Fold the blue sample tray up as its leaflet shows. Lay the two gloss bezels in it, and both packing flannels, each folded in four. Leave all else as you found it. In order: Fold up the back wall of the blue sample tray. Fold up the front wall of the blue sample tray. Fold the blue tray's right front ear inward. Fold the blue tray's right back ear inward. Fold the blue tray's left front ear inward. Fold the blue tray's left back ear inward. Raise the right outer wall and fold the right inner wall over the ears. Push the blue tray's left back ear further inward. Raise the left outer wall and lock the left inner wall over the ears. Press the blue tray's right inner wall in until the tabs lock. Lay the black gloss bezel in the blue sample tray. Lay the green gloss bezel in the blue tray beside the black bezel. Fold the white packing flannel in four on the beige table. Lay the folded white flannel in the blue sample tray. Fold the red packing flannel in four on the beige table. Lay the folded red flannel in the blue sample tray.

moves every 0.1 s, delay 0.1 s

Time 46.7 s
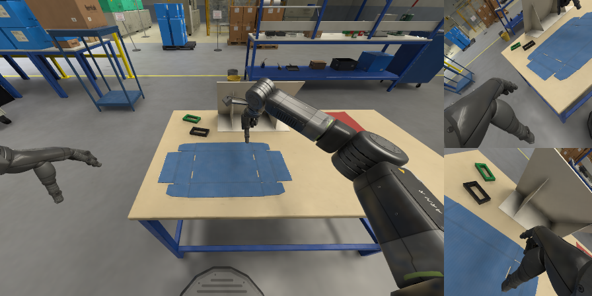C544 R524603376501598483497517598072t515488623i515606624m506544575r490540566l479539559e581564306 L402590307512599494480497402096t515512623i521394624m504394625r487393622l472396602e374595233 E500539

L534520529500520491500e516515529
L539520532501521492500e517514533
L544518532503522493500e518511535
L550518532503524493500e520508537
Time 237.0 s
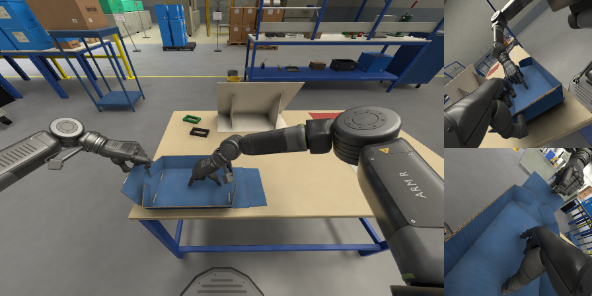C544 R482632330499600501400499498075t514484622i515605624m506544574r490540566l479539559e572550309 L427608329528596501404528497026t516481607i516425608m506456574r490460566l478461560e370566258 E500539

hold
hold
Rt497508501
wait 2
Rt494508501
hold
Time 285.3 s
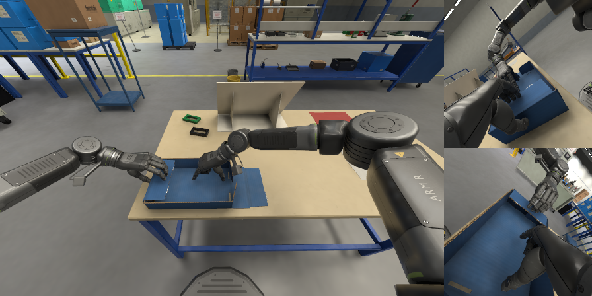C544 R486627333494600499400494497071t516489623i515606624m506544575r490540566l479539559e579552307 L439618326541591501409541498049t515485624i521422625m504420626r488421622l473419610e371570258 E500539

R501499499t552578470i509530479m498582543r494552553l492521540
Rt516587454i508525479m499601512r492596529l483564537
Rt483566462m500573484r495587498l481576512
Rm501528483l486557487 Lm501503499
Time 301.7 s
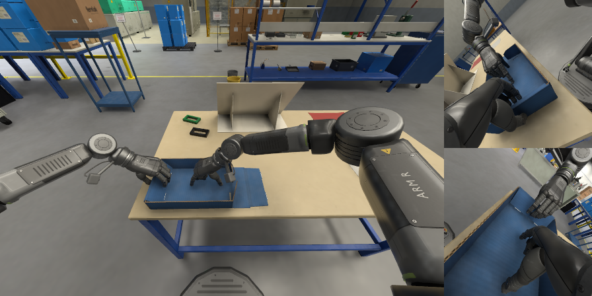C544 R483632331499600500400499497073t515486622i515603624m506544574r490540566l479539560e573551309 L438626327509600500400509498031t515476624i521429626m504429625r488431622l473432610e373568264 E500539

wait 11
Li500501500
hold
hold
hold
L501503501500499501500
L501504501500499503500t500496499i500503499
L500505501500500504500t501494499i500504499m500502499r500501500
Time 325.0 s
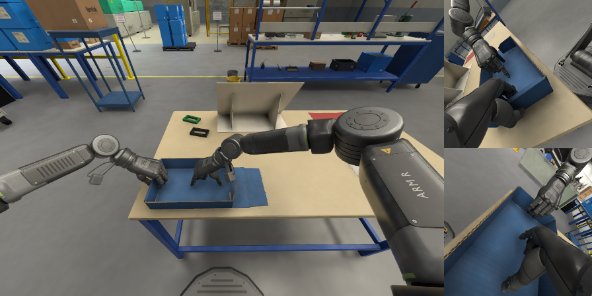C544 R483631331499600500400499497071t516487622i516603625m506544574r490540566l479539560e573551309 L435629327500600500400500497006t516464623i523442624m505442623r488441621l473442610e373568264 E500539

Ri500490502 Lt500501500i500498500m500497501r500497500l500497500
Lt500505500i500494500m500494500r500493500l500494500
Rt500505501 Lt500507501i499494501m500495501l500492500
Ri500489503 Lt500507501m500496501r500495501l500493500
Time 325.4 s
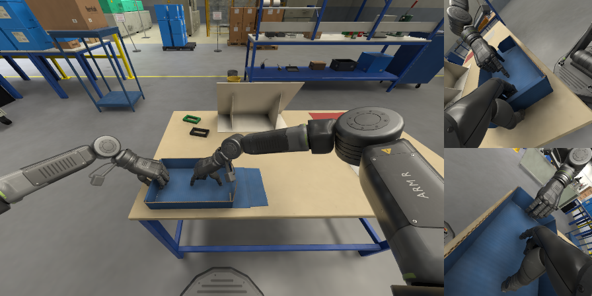C544 R483631331499600500400499497071t516487622i516603624m506544574r490540566l479539560e573551309 L436630327500600500400500497015t515468623i523438624m505437624r488436621l473436610e374568264 E500539

Li499498501m500498501
Lt500502501i499499501m500498501
Rt500505501
Li499499500
Rt499505501
Ri499490502 L500500499
hold
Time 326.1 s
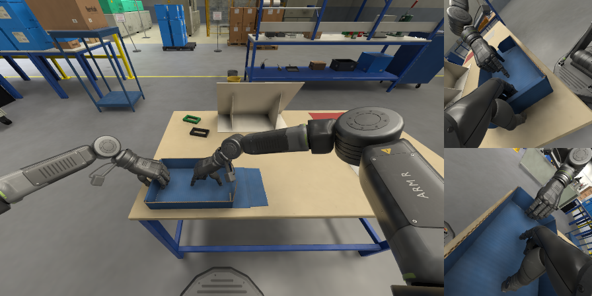C544 R483631331499600500400499497071t516487622i516602625m506544574r490540566l479539560e573551309 L436630327500600500400500497025t515473624i521433625m505433625r488433622l473431610e373568265 E500539

hold
hold
hold
Ri500490502
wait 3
Ri501489503
hold
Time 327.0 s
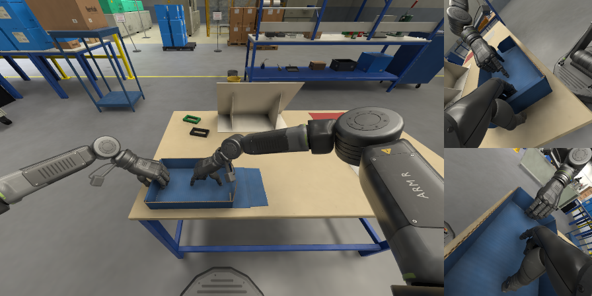C544 R483631331499600500400499497071t515487622i515602624m506544574r490540566l479539560e573551309 L436630326500600500400500497025t515473624i521433625m505433625r488433622l473431610e373568264 E500539

hold
Ri500489502
hold
hold
hold
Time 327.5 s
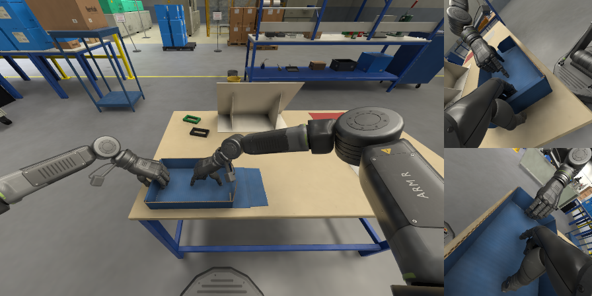C544 R483631331499600500400499497071t515487622i515602625m506544574r490540566l479539560e573551309 L436630326500600500400500497025t515473624i521433625m505433625r488433622l473431610e373568264 E500539

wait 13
R503511499
hold
hold
hold
Rt499505501
hold
hold
L500497501t500498500i500502500m499502500r500502500l500502500
L500494501t500496499m500501499r500505500l500505500
L500493501t501489498i500505499m500503499
L501493500t500496500i500504500m500504500
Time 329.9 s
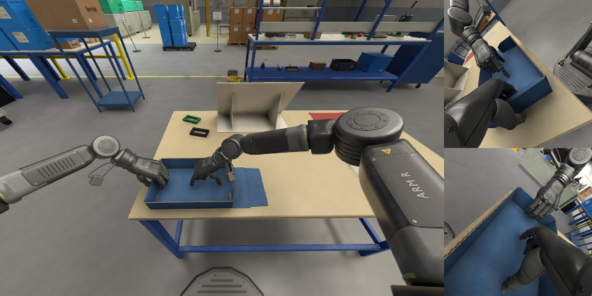C544 R483631331499600500400499497071t515487622i515602625m506544574r490540566l479539560e573551309 L435629326500600500400500497022t515472624i521435625m504435625r488435622l473433610e373568264 E500539

Lt500495499i500503499m500502500
Lt499503501i500500501
Lt500499500i500501500m500501500
Lt501493498i500505499m500502500r500505500l499505500
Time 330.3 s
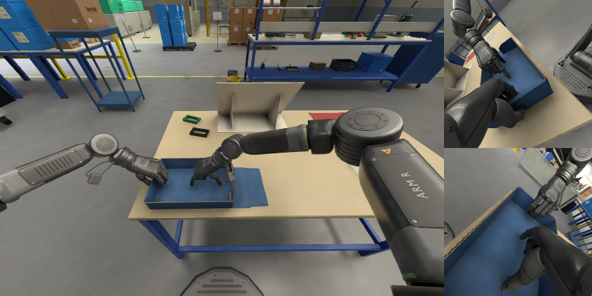C544 R483631331499600500400499497071t515487622i515602625m506544574r490540566l479539560e573551309 L435627326500600500400500497014t515466624i521438625m504437625r488438622l473436610e373568264 E500539

Lt500498501i500504500m500504501l499506500
Lt499503501i500503500m500504500r500506500l500506500
Rt498506501 Lt499504501i500498500m500505500r500501500l500507500
Lm500505500r500500499
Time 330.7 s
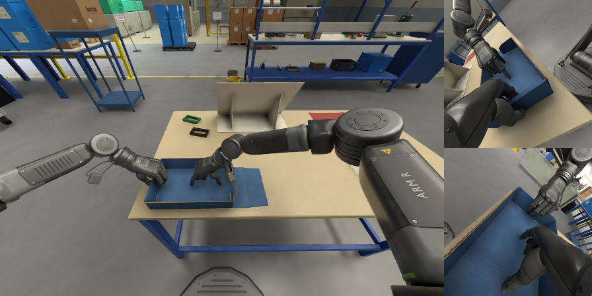C544 R483631331499600500400499497071t515487622i515602625m506544574r490540566l479539560e573551309 L436627326500600500400500497010t515466624i521442625m504441625r488442622l472442610e373568264 E500539

Lt500498500i500501500m500500499r500502499l500502499
Lt501489497i500506499m500501499l501500499
Lt502481494i500510497m500503498r500502499
Lt502478491i500511496m500506497r500503499l501502499
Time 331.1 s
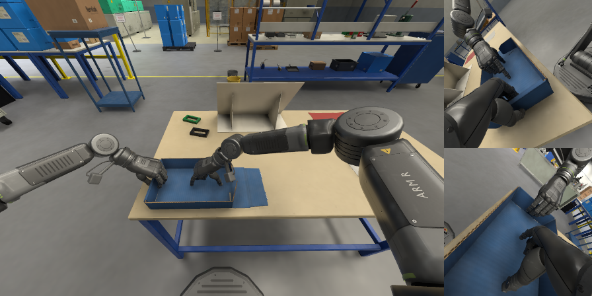C544 R483631331499600500400499497071t515487622i515602624m506544574r490540566l479539560e573551309 L436627326500600500400500497006t515464624i521443625m504443625r488443622l472444609e373568264 E500539

Lt502480492
Lm500506497
Lr501504499
Lm501506498l500502500
hold
Rt499505501
hold
R501500500500500500500 Ll500503499
R501499500500500499500
R500498500500500498500
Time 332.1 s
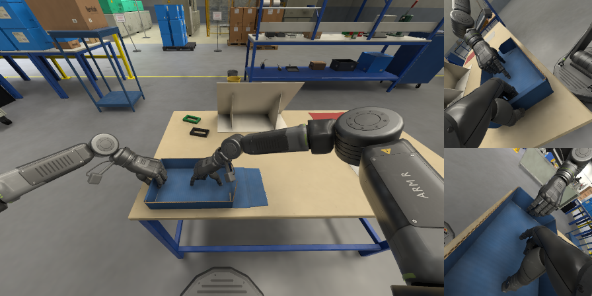C544 R483631331499600500400499497069t515488623i515601625m506544574r490540566l479539560e573551309 L436627326500600500400500498004t515463624i522444625m505443625r488444622l472444610e373568264 E500539

R504489497
R510474493t501498500i501495501
R519461489t501496500i501504500e520469491
R527457486i500512498
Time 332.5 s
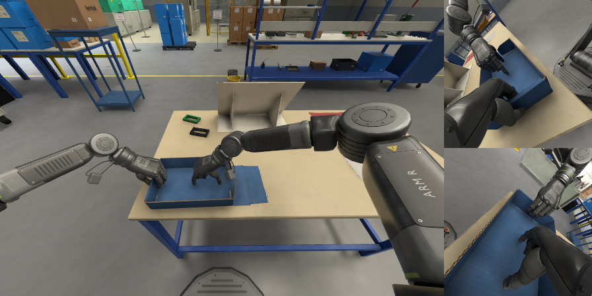C544 R484627329500600500400500497061t514491623i515592627m506544574r490540566l479539560e575547308 L436627326500600500400500497004t516463624i522444625m505444625r488444622l472445609e373567263 E500539

R535466484i499512497
R541482483
R537503485
R526519489e518506493
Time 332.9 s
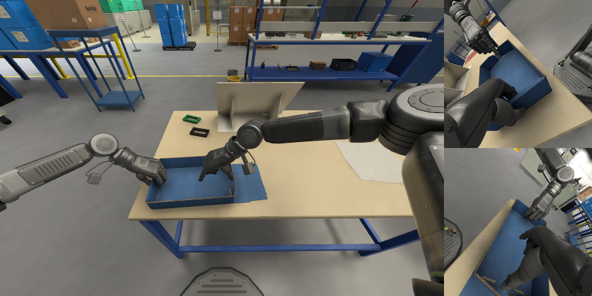C544 R496614324500600500400500497071t515488623i515604624m506544574r490540566l479539560e588537302 L436627326500600500400500497004t516463624i522443625m505444625r488445621l472446609e373567263 E500539

R514521494e505507499
R505512497e500505501 Li499511496r500503499l501500500
Re499503501
hold
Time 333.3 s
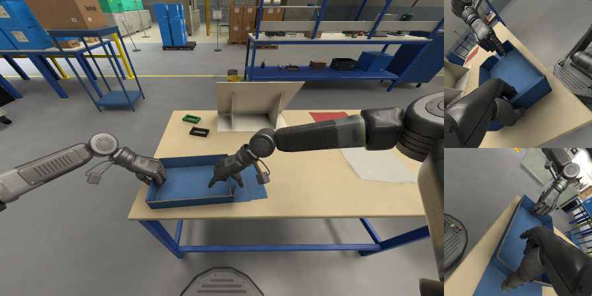C544 R503620321501600500400501497071t515488623i515605624m506544574r490540566l479539560e593539300 L436627326500600500400500497004t516463624i522443625m505444625r488445621l472446609e373567263 E500539

hold
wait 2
R501500500
R502500500
hold
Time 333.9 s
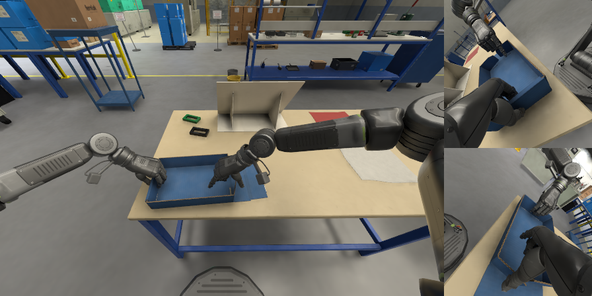C544 R503620321501600500400501497071t515488623i515605624m506544574r490540566l479539560e593539300 L435627326500600500400500497004t516463624i522443625m505444625r488445621l473446609e373567263 E500539

hold
hold
R493502496 Lt500481492
R485505494
R478504496500499500500
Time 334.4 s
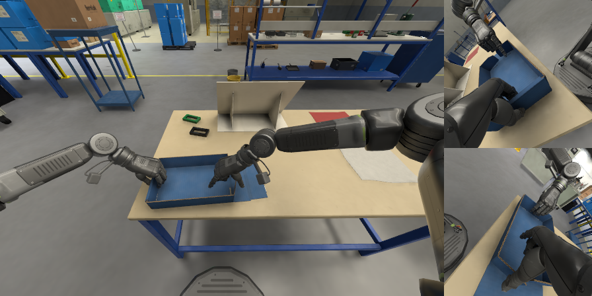C544 R502620321501600500400501497071t515488623i515605624m506544574r490540566l479539560e592539300 L435627326500600500400500497004t516463624i522443625m505444625r488445621l473446609e373567263 E500539

R476501500
R475499501
R475500498
R477500494e478494506
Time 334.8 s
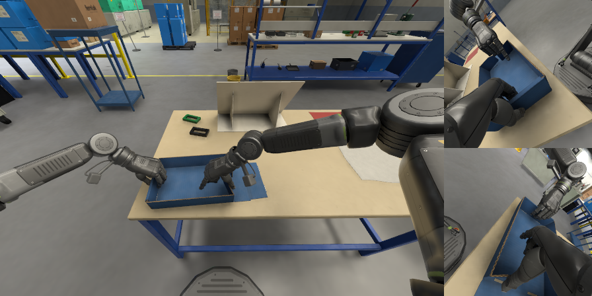C544 R493622320501600500400501496072t515487623i515605624m506544574r490540566l479539560e584540304 L436627326500600500400500497004t516463624i522443625m505444625r488445621l473446609e373567263 E500539

R478500490e477491505
R482499488
R486500488
R492499492
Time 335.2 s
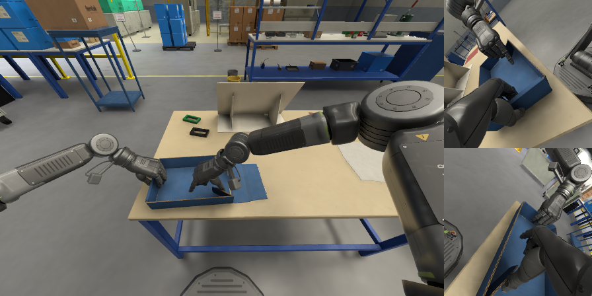C544 R485622318501600500400501496072t515487623i515605624m506544574r490540566l479539560e576537306 L436627326500600500400500497004t516463624i522444625m505444625r488445621l473446609e373567263 E500539

hold
hold
Rt501501500
hold
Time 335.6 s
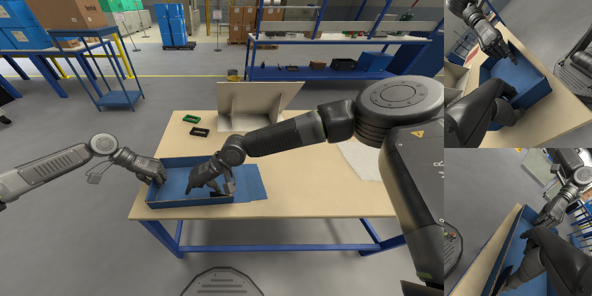C544 R483622316501600500400501496072t515487623i515605624m506544574r490540566l479539560e573536306 L436627326500600500400500497004t516463624i522444625m505444625r488445621l473446609e373567263 E500539

hold
Lt499481493r500504498
hold
hold
